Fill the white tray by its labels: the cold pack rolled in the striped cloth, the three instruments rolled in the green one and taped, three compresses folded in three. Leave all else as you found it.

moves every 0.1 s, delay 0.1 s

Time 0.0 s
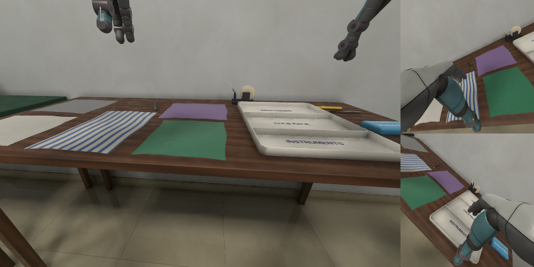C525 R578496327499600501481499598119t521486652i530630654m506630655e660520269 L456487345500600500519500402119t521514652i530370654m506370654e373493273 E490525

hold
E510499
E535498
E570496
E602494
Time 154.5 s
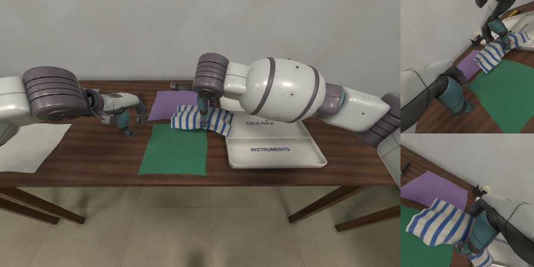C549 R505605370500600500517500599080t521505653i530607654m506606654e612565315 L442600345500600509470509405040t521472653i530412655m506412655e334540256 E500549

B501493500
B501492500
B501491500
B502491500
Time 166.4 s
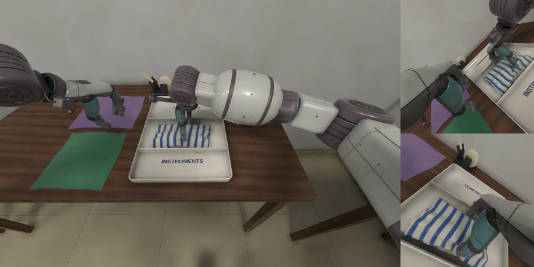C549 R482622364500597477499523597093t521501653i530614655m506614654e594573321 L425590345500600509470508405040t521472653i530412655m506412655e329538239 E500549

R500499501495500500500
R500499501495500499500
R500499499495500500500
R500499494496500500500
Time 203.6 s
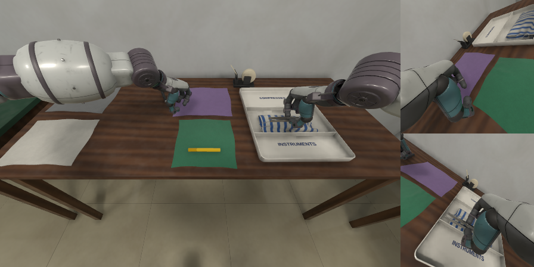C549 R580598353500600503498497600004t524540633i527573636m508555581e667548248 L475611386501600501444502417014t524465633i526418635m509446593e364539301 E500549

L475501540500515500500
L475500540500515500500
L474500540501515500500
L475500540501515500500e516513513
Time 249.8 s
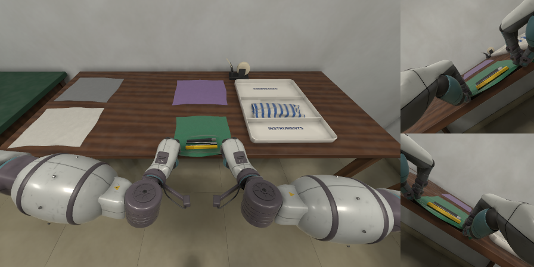C549 R523626337494582557491443581000t520548654i528563655m506561654e644592270 L476626335505582557492558419000t516450654i526439654m505435655e358569289 E500549

R501492507488499497500 L500492507488501503500
R501493507488499497500 L499494507489501503500
R501494508489498497500 L499494508489502503500
R501495509489498497500e499483515 L499494508488502503500
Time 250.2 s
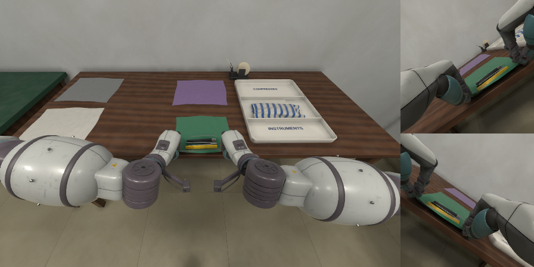C549 R523623339496590543488457589000t520548654i528563655m506561654e644586275 L475623337503590543489544411000t516450654i526439654m505435655e357561290 E500549

R501495509489498497500 L499494509488501503500e501479506
R501495509489499497500 L499495509489501502500e503479506
R501496510488499498500 L499496510489501502500
R500497510488499499500 L499497510488501501500
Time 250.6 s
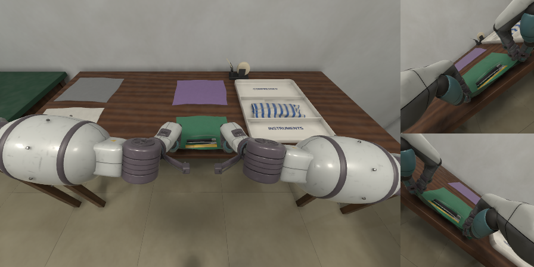C549 R523621342499596528484472595000t520549654i528564655m506562654e643580281 L475621340501596528486528405000t516450654i526439654m505435655e357553292 E500549

R501497511488500499500 L499497511488500501500
R501497511489500499500 L499497511488500500500
R501498512489500499500 L499498511488500500500
R501499512488500500500 L498498512488500500500
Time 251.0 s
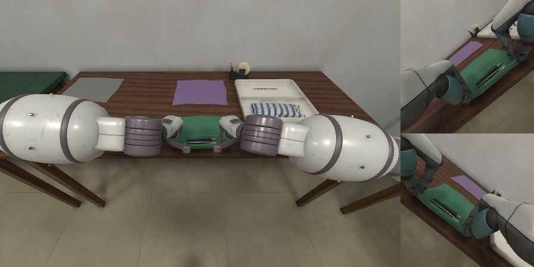C549 R523620345500599512483488598000t520549654i528564655m506562655e641576286 L475620343500599512485512402000t516450654i526439654m505435655e358548294 E500549

R501499512488500500500 L499499512488500501500e504488506
R501500512488500500500 L499499512488500500500e505487506
R501500512489501500500 L499500512489500500500
R501501512489501500500 L499501512489500500500
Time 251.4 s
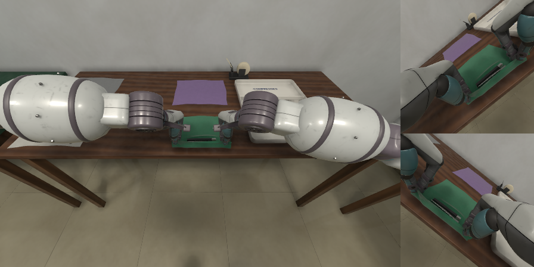C549 R523620349500600495483505598000t520549654i528564655m506562655e638573290 L475620347500600495485495401000t516450654i526439654m505435655e359543296 E500549

R501502512488500499500 L499502512488500501500
R501502513488500499500 L499502512488500500500
R501503513489500499500e491494512 L499503512488500500500
R502504511489500500500 L499503511489500500500
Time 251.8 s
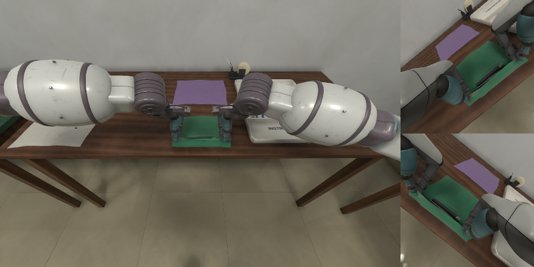C549 R523620352500598480483520597000t520549654i528564655m506562655e634572295 L475620351500598481485481403000t516450654i526439654m505435655e362541299 E500549

R501503510490500500500 L499503510490500501500
R501503508492500500500 L499504508492500501500
R501503507495500499500 L499503506495500500500
L499502503497500500500
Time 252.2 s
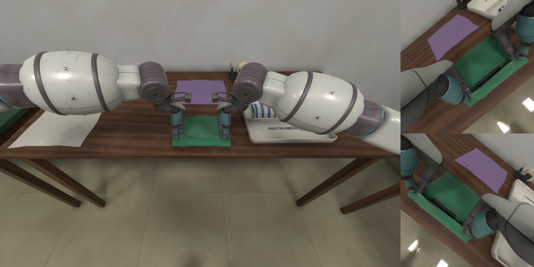C549 R523621356500594466483534593000t520549654i528564655m506562655e630570299 L475621354500594466485466407000t516450654i526439654m505435655e366541302 E500549

hold
hold
hold
R501502502498500500500 L499502502499500501500
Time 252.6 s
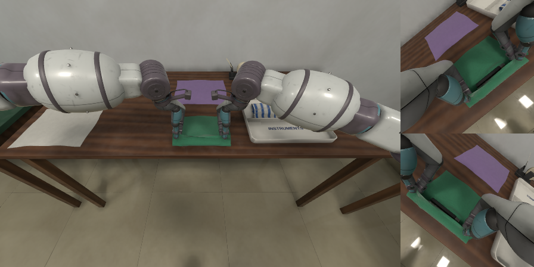C549 R523621357500593463483537591000t520549654i528564655m506562655e630571300 L475621355501593462485463408000t516450654i526439654m505435655e366541303 E500549

R501503504497500500500 L499503504497500501500e503498503
R501504507495500499500 L499504506495500500500e506498505
R500505508494500499500 L500505508494500500500
R500505509492500500500 L500505510492500501500
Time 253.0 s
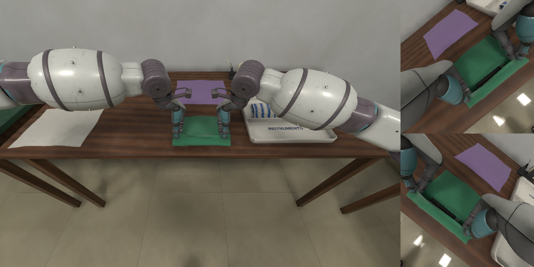C549 R523621358500592460483539590000t520549654i528564655m506562655e628571301 L475621356501592460485460409000t516450654i526439654m505435655e368541304 E500549

R500505510492500500500 L500505510491500501500
R500505511492500500500 L500505510492500500500
R500506510492500499500 L499506509492500500500
R500505509492500500500 L499506509492500500500
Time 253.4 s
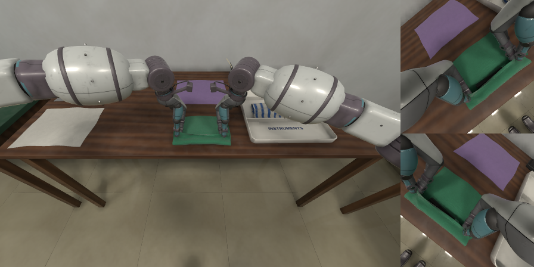C549 R523623361500586449483551584000t520549654i528564655m506562655e624572304 L475623360501586449485449415000t516450654i526439654m505435655e372542307 E500549

R500505508493500500500 L500506508493500500500
R501506508494500500500 L500506508494500500500
R500506507494500499500 L500505507494500500500
R500504506495500499500 L500504505495500500500
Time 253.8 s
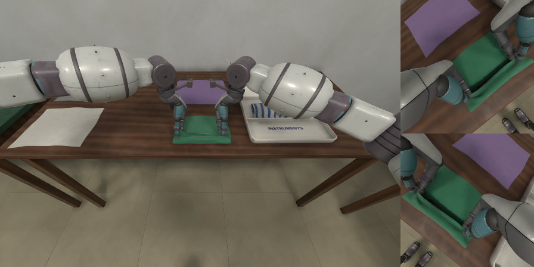C549 R523625364500580440483559579000t520549654i528564655m506562655e619573307 L475625363501580440485441421000t516450654i526439654m505435655e376544310 E500549

R500503504497500500500 L500503504497500500500
R500501502
hold
hold
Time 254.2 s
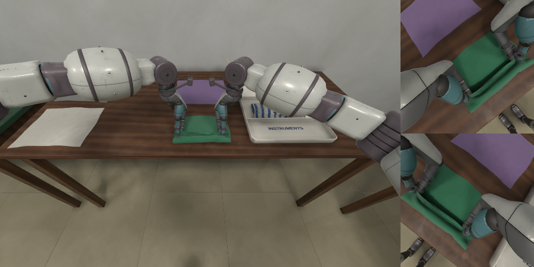C549 R523627366501577436483564575000t520549654i528564655m506562655e617573309 L475627364501577436485437424000t516450654i526439654m505435655e378546312 E500549

hold
R501499499 L499499499i502516494
R501497497t504522492i501485495m501494497 L499497497t507478492i502513495m501508496
R501497497t503509497i502497499m500501499 L499496497t506492497i503502499m501502498e498494499
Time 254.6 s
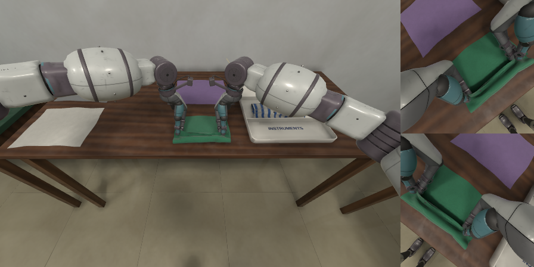C549 R523626366501577436483563576000t520549654i528564655m506562655e617573309 L475626364501577436485437424000t516450654i526438654m505435655e378545312 E500549

R501497498t502504499i502499500m500501500 L499497498t506497500i503497501m501502499
R501498499t501499499i501506500m500505499 L499498499t505501500i503491502m501498499
R500498499t501501499i500499498m500501499 L499499499499500501500t506499500i502497500m501501499
R500498499t501498499i500505499m500505499 Lt504503499i501494499m500496499
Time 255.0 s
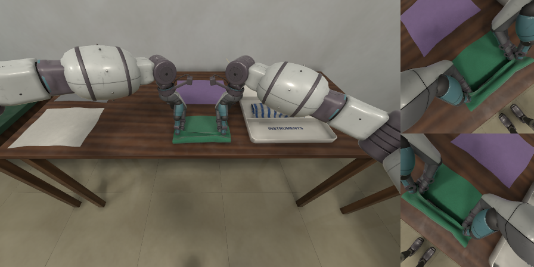C549 R523625365501577436483563576000t521549654i530567656m506564655e617573309 L475625363501577436485437424000t518451654i529435655m505434655e377544311 E500549

R500498499t501501499i500504498m500501500 L500498499t501500500i500501499m500500499
R501498499t501497500i500505497m500503501 L500498498t500504500i499498499m500497500
Ri500501499 L500498499
R500499501t500494500i500503500m500505500 L499499502t499506500i500495500m500494501
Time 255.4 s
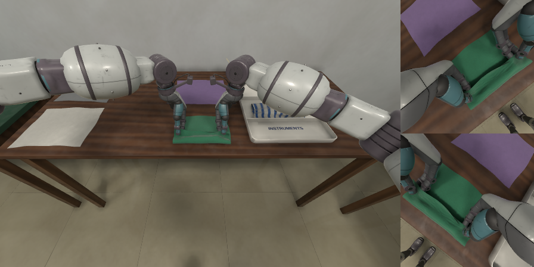C549 R523624364501577436483563576000t521549653i530570654m506568654e618572308 L475624363500577436485436424000t522452654i530431655m506432654e377543311 E500549

R500499504t500492500i500506502m500508500 L499499505t499508500i500493500m500492500
R500499507t500490500i500509501m500511500e497495504 L500499507t500510500i500490500m500490500
R500499509t500491500 L501499509t500508500i500492500m500492500
R500498511i500505500m500505500 L501498510
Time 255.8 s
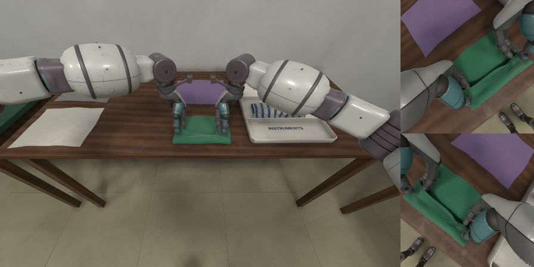C549 R523624366501577436483563576016t521540653i530576655m506576655e617572309 L474624364501577436486436424016t521460653i530424654m506424654e378543312 E500549

R500496511 L500496511
R500492511 L500493510m500499500
R500490510 L500490509
R500487508 L500487508
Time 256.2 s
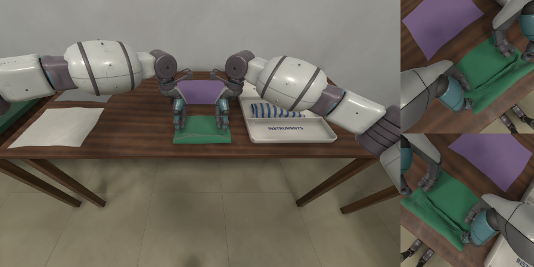C549 R523622370501577436483564575026t521535653i530581655m506581655e615570311 L475622368500577436485436424025t521465653i530419655m506419655e380543313 E500549

R500487506 L500486507
R500488504 L500487505
R500491503 L500490503
R500494502 L500494501
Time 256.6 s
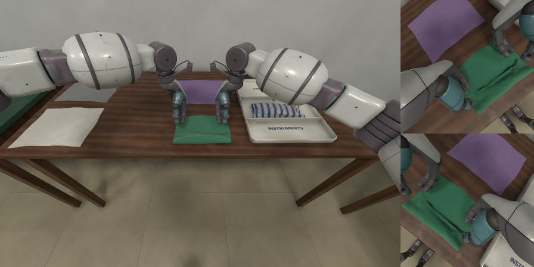C549 R523617373500577436483563576026t521535653i530581655m506581655e614568313 L475617371501577436485437424026t521465653i530419655m506419655e381541314 E500549

Le500496500
hold
hold
R498499499501500499500t500499500i500501500m500501500 L497499500502501500500
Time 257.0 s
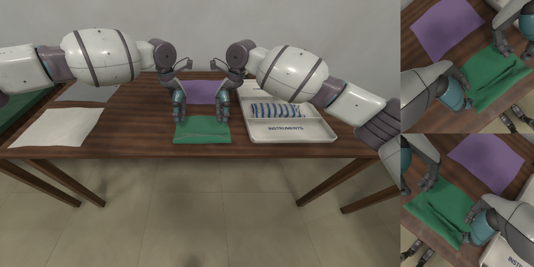C549 R523616373501577436483563576026t521535653i530581655m506581655e613567313 L475615372500577436485437424026t521465653i530419655m506419655e381540314 E500549

R495497498503501499500t500498500i500502500m500502500 L493498500504503500500
R491495496505501499500t500497500i500503500m500503500 L487496500506505500500
R488495495506501498500t500498500i500501500m500502500 L483495500508506500500
R486495495507501498500t500496500i500504500m500504500 L482495500510507500500
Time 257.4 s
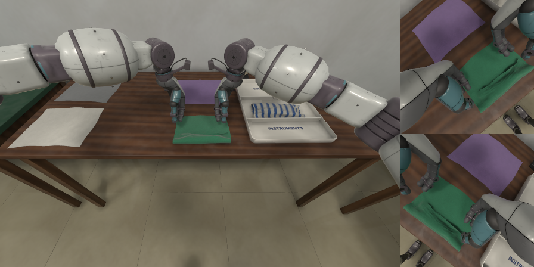C549 R522615373501578438484561577028t521534653i530583655m506582655e613567313 L473615372499579439483439422026t521465653i530419655m506419655e378539312 E500549

R486495494508501498500t500498500i500502500m500502500 L481495500511507500500
R487496494508502498500t500495500i500505500m500505500e501495501 L482496500511507500500e479493484
R487497493508502498500t500498500i500501500m500501500 L483496500511507500500
R487498493508501498500t500495500i499504500m500504500 L484497500511508500500
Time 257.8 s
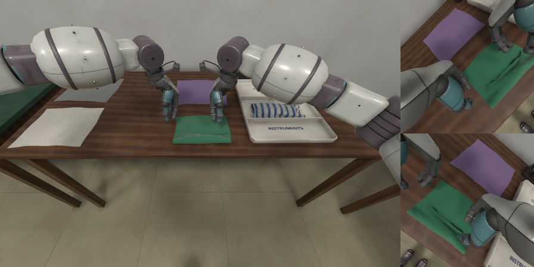C549 R517613371502585447487553584035t521530653i530586655m506586655e613566313 L465613372493587451476451416026t521465653i530419655m506419655e370537306 E500549

R487498493508501498500t500498500i499501500m500501500 L485497500511508500500
R487499492508502498500t500495500i500505500m500505500 L486499500511508499500
R487500491508502499500t500499501i500501500m500501500 L487499500510508497500
R487501490508502500500t500496501i500504500m500504500 L488500500509508495500
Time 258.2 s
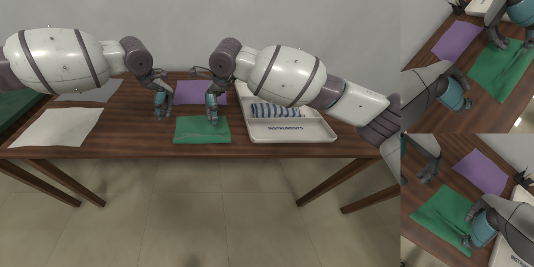C549 R511612369504591458492542590043t521526653i530590655m506590655e613565314 L458612373488594469465466413026t521465653i530419655m506419655e362537299 E500549

R487502489507502501500t500499500i500501500m500501500 L488500501509508494500
R487503488507502501500t501496500i500505500m500505500 L488501500509508494500
R487504488507502500500t501500500i501500500m501500500 L488501500509508494500
R488505488507502500500t500497500i500503500m500503500e498502500 L489501500509508494500
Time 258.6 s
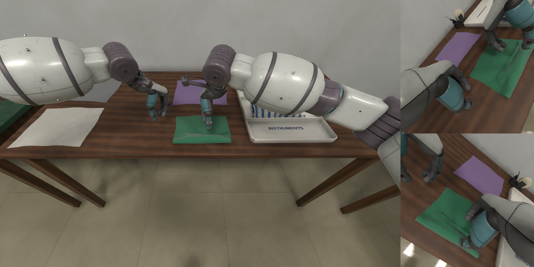C549 R506613365502594467494533594049t521523653i530593655m506593655e612567314 L453612374491598481454479414026t521465653i530419655m506419655e354539290 E500549

R489506488507502500500t500499500i500501500m500501500 L490502500509508494500
R491507490507502501500t500495500i500504500m500504500 L491502500509508494500
R492508491507502501500t500499500i500501500m500501500 L491502500509508494500
R495508493507502500500t500496500i500503500m500503500 L491502501509508494500
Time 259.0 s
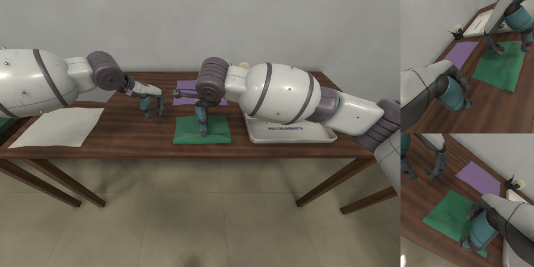C549 R501616361501598479497522598055t521521653i530596655m506596655e612569314 L449613374499600496442496419026t521465653i530419655m506419655e348543282 E500549

R496508495507501500500t500496500i500504500m500504500 L491502501508508494500
R498510497505501500500 L492504501508508493500
R500512499 L493504501507508492500
R500515500 L494506501507508493500e492504486
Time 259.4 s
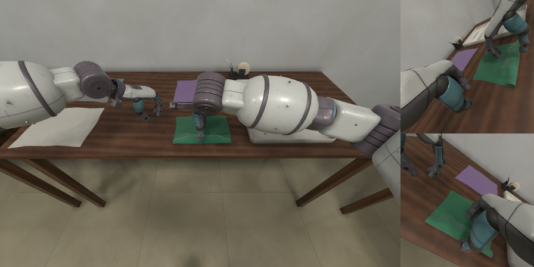C549 R499619359500599487499513599062t521517653i530599655m506600655e612572313 L446614375506600507434509426026t521465653i530419655m506419655e343546274 E500549

R500515500 L494506502506507493500
R500513500e501505498 L496505502505506494500
R500509500e501501499 L497503501503504496500
R500505500 L498502500502502498500
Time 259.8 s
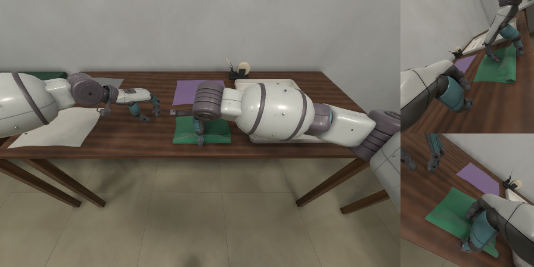C549 R499625359500599488499512599065t521515653i530601655m506601655e612574312 L444616376518597516427524435026t521465653i530419655m506419655e340547269 E500549

hold
hold
hold
R500500500499500500500t500503500i500499500m500499500
